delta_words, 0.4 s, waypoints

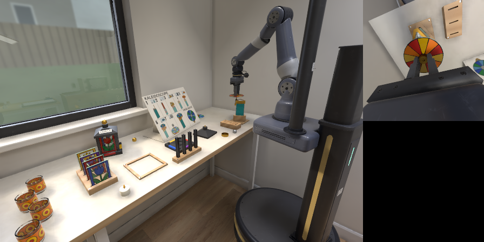R 392 242 1244, 2 100 3, -73 4 -68, 21. Base. Camera 451, -2 33 94, 100 5 0

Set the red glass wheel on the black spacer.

R right 1 down 4 away 1 tipnear 1 tipleft 1 close 20 B500500500
